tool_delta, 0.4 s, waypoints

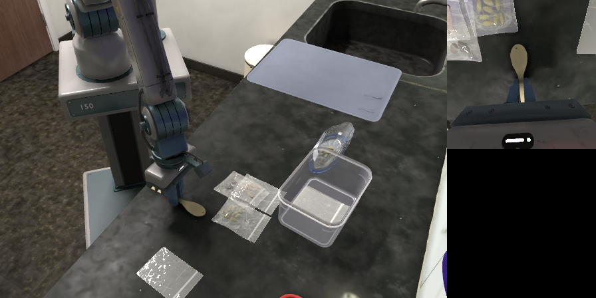R -102 683 559, 0 100 0, -54 0 -84, 9. Camera 695, 0 69 72, 100 0 0

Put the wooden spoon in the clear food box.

R502501477500500499492
